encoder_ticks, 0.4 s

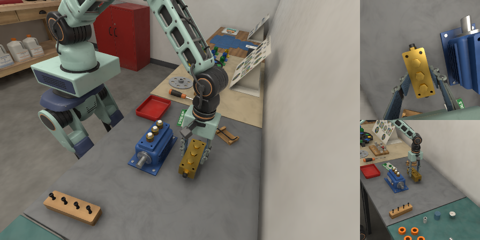R joints 8 50 -6 83 6 48 -106, 595 -119 62, 0 1 -100, -100 0 0, 55. Torso joints 390. Base. Camera 651 -516 541, -22 73 -64, 92 37 10
2142,2612,1982,2990,2121,2595,838,55,390,0,0,2048

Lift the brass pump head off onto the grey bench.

2144,2635,1987,2996,2120,2566,839,44,390,0,0,2048
